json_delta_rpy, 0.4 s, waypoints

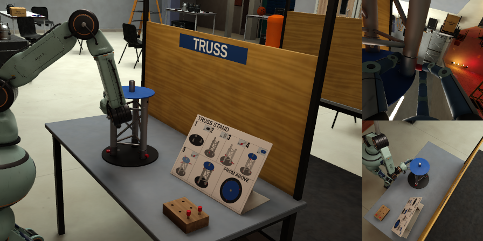R 424 -3 1001, 43 90 -6, -87 43 26, 33, tips 0 -56 146, 5 4 147, -10 6 148. Base. Camera -548 -1309 1484, 70 63 -33, 68 -73 6

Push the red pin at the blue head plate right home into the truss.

{"arm": {"position": {"x": 1.3, "y": 1.0, "z": 2.9}, "rotation": {"roll": 0.8, "pitch": 2.8, "yaw": -1.5}, "grip": 0.29, "thumb": {"thumb_x": 0.0, "thumb_y": 40.0, "thumb_z": -9.0}, "index": {"index_x": -35.9, "index_y": -22.1, "index_z": -38.4}, "middle": {"middle_x": 37.3, "middle_y": -24.4, "middle_z": -37.4}}}
